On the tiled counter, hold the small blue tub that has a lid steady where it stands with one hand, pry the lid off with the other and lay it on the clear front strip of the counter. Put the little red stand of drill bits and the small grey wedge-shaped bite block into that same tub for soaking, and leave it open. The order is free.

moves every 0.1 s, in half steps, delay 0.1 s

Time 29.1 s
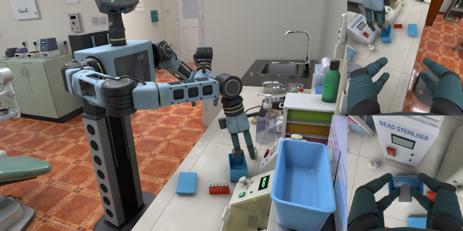C522 R551608425524597497487500401050t519467631i519533631m481518629r481482629e462552416 L527587489490571430401500514070t519543631i519457631m481457631r481543631e526596587

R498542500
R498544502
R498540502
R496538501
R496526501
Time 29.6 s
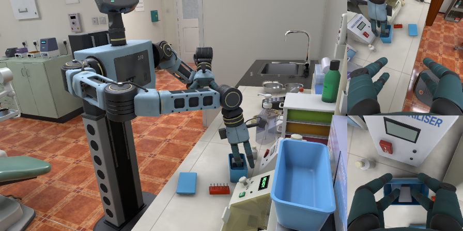C522 R551617425524597497487500401050t519467631i519533631m481518629r481482629e462556417 L527587489490571430401500514070t519543631i519457631m481457631r481543631e526596587

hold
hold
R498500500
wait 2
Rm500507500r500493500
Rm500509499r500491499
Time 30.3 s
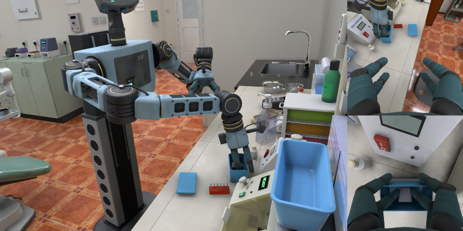C522 R551620425524597497487500401050t519467631i519533631m481518629r481482629e462558417 L527587489490571430401500514070t519543631i519457631m481457631r481543631e526596587

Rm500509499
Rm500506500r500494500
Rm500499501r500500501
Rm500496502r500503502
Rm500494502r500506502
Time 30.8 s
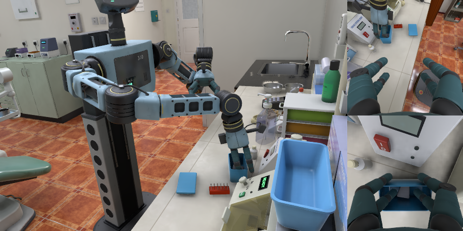C522 R551620425524597497487500401050t519467631i519533631m481526629r481475629e462558417 L527587489490571430401500514070t519543631i519457631m481457631r481543631e526596587

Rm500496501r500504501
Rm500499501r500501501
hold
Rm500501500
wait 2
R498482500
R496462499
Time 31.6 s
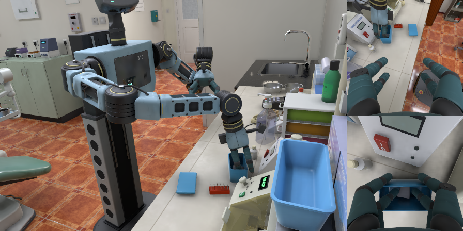C522 R551620425524597497487500401050t519467631i519533631m481522631r481478631e462558417 L527587489490571430401500514070t519543631i519457631m481457631r481543631e526596587

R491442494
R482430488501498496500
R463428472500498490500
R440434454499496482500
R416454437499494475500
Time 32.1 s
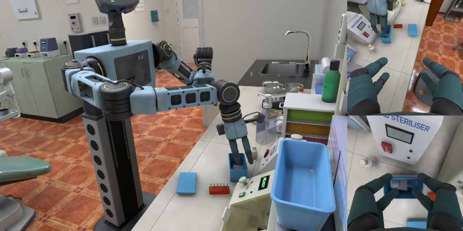C522 R549610423526597497488500401050t519467631i519533631m481522631r481478631e459554413 L527587489490570430401500514070t519543631i519457631m481457631r481543631e526596587

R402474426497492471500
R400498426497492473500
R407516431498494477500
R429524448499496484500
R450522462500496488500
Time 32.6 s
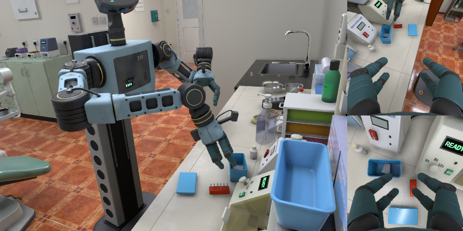C522 R532605410543590497492500400050t519467631i519533631m481522631r481478631e432554400 L527587489490571430401500514070t519543631i519457631m481457631r481543631e526596587

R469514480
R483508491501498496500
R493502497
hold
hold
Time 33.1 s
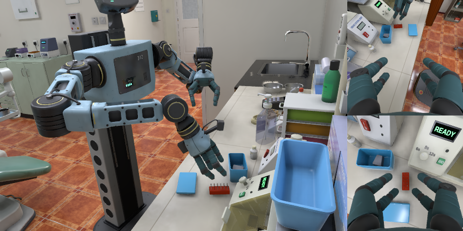C522 R525608404549587498494501400050t519467631i519533631m481522631r481478631e422555399 L527587489490571430401500514070t519543631i519457631m481457631r481543631e526596587

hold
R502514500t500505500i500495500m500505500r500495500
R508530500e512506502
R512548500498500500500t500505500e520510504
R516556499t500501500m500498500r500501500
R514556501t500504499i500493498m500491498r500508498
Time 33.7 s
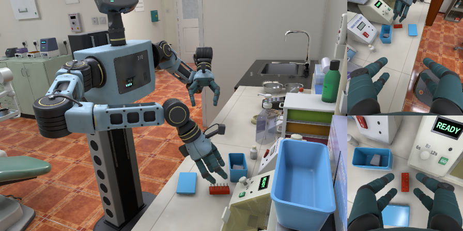C522 R526612404548587498494501400042t519471631i519529631m481527631r481474631e424556399 L527587489490571430401500514070t519543631i519457631m481457631r481543631e526596587

R512548500t500501500i500499500m500501500r500499500
R510540500
R508532500m500505501
R506522501
R502512502
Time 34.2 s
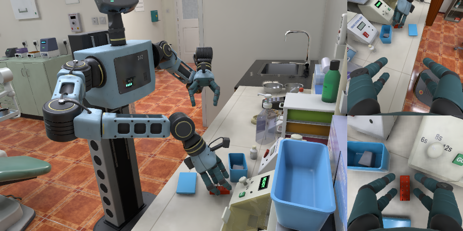C522 R529622404548587497494500400038t519473631i519527631m481526631r481474631e427560400 L527587489490571430401500514070t519543631i519457631m481457631r481543631e526596587

R500506502500502500500
hold
hold
hold
Rm500491500r500509500
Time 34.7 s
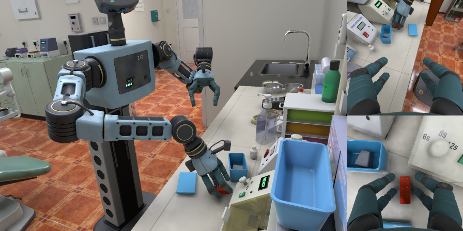C522 R530624404548587497493500400038t519473631i519527631m481527631r481473631e428560400 L527587489490571430401500514070t519543631i519457631m481457631r481543631e526596587

Rm500487498r500513498
Rm500484495r500516495
Rm500484494r500516494
Rm500484494r500515494
Rm500485494r500515494
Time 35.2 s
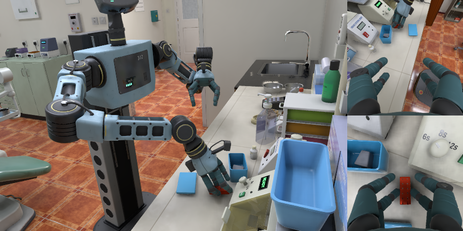C522 R530624404548587497493500400038t519473631i519527631m481517630r481482629e428560400 L527587489490571430401500514070t519543631i519457631m481457631r481543631e526596587

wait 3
R498480502
R498458502
R500432502
R503420507
R506424511500506500500
R511440516500516500500
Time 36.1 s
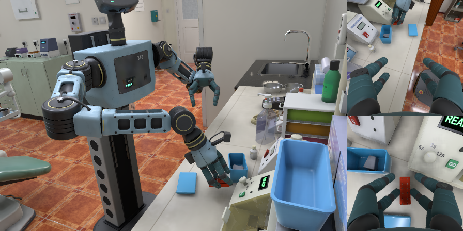C522 R530615404549587497493500400038t519473631i519527631m481517630r481482629e427557399 L527587489490571430401500514070t519543631i519457631m481457631r481543631e526596587

R513460519500528500500
R513474519500538500500
R511484518500546500500
R511488518500548500500
R511490518498550500500
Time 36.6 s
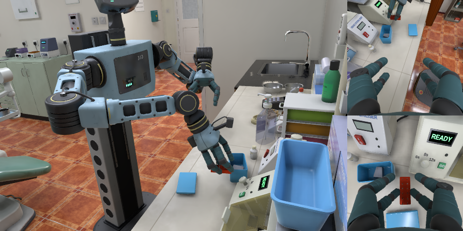C522 R532607407547587488474500403038t519473631i519527631m481517630r481482629e431555400 L527587489490571430401500514070t519543631i519457631m481457631r481543631e526596587

R512492521498550500500
R514494523498550500500
R514496523500550500500
R514498523500550500500
R516498523500550500500
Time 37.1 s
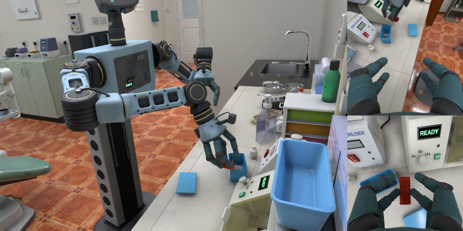C522 R535606410540587472443500418038t519473631i519527631m481517630r481482629e440554403 L527587489490571430401500514070t519543631i519457631m481457631r481543631e526596587

R516498523500550500500e559492530
R516496523500550500500e563494534
R516496523498550500500
R516496523498550500500
R516498523498550500500
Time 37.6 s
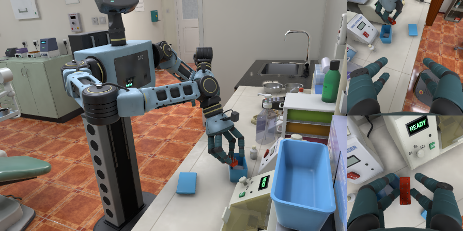C522 R538606415527588460418500443038t519473631i519527631m481517630r481482629e452554409 L527587489490571430401500514070t519543631i519457631m481457631r481543631e526596587

R516498523500550500500
R516498521500550500500
R516496521500550500500
R516496521500550498500
R514496521498550498500
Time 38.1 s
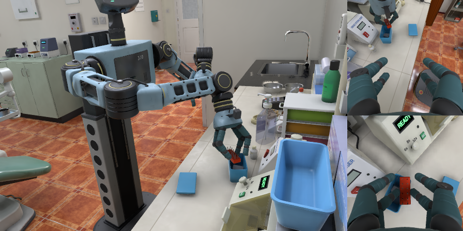C522 R542605419511588453403499475038t519473631i519527631m481517630r481482629e464554418 L527587489490571430401500514070t519543631i519457631m481457631r481543631e526596587

R514498521498548500500
R513498519498542500500
R509498516500534500500
R506498511500524498500
R501498506500514498500
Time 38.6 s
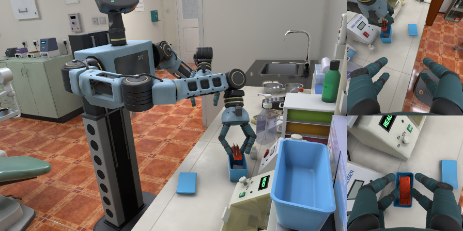C522 R545605423496587451400499507038t519473631i519527631m481517630r481482629e473554430 L527587489490571430401500514070t519543631i519457631m481457631r481543631e526596587

R500498502
hold
R498498500500502500500
hold
hold
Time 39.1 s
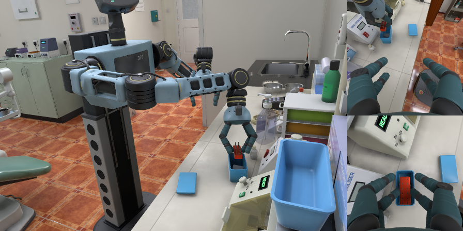C522 R545605423493587452401500513038t519473631i519527631m481517630r481482629e474554432 L527587489490571430401500514070t519543631i519457631m481457631r481543631e526596587

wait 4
R496500499
hold
hold
R496512499
R496524499
R496532499
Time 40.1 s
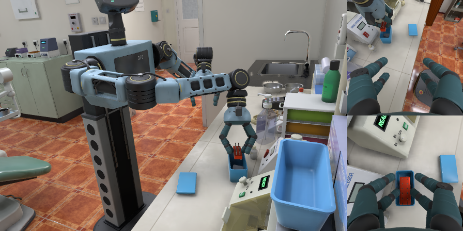C522 R545606423493587452401500514038t519473631i519527631m481517630r481482629e474554432 L527587489490571430401500514070t519543631i519457631m481457631r481543631e526596587

R498532500
R498522500
hold
hold
hold
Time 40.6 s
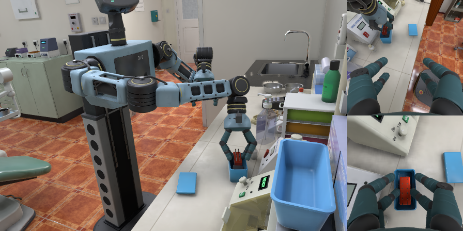C522 R545611423493587452401500514038t519473631i519527631m481517630r481482629e474557433 L527587489490571430401500514070t519543631i519457631m481457631r481543631e526596587

R496498499
hold
Rm500510500r500490500
Rm500508499r500491499
hold
Rm500510500r500490500
Rm500506501r500495501
Rm500503502r500498502
